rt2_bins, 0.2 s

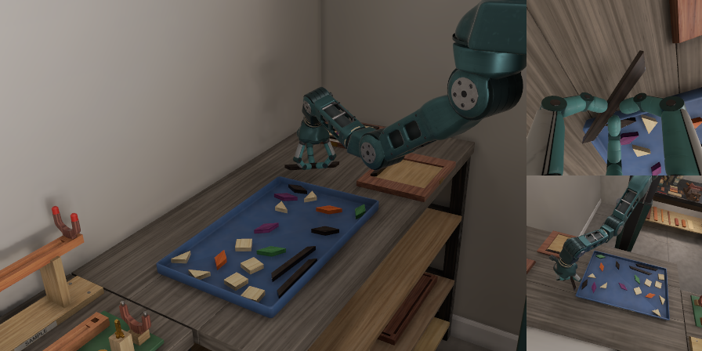R 613 -267 55, 1 0 -100, -65 76 -1, 20, tips 0 -20 137, 15 9 136, -15 8 136. Base. Camera -191 1090 791, 53 -73 -43, -82 -57 -5

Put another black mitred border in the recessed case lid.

0 107 87 128 129 128 104 228 128 128 128 128 128 128 128 128 128 128 128 128
